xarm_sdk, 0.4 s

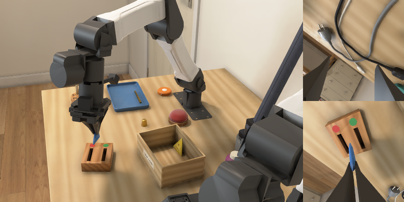R 421 -76 107, 11 15 -98, -89 46 -3, 6. L 324 327 113, 53 -25 -81, -19 89 -41, 75. Camera 514 690 613, -26 -83 -49, -96 29 1
right.set_servo_cartesian([421.4, -76.0, 106.7, -178.3, 10.7, -117.0])
right.set_gripper_position(69)
left.set_servo_cartesian([323.9, 327.1, 113.3, -153.4, 25.2, -155.7])
left.set_gripper_position(850)

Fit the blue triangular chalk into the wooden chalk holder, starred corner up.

right.set_servo_cartesian([436.6, -83.8, 79.6, -179.6, 2.0, -108.1])
right.set_gripper_position(43)
